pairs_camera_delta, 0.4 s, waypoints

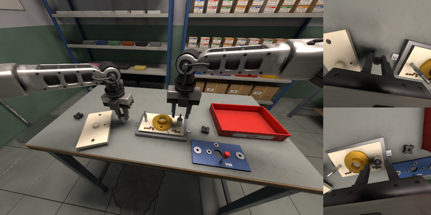R 76 30 441, 0 76 65, 99 9 -10, 43. L -178 42 501, 0 77 64, 99 10 -11, 23. Base. Head 1 40. Camera 400, 0 -76 -64

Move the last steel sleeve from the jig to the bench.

R: position x=+0 y=+0 z=+0 rotation rx=+0.1 ry=+0.1 rz=+0.1 | L: position x=+0 y=+13 z=+11 rotation rx=+0.1 ry=-0.1 rz=+0.0 grip=-23 | base forward=+0 left=+0 turn_left=+0.0
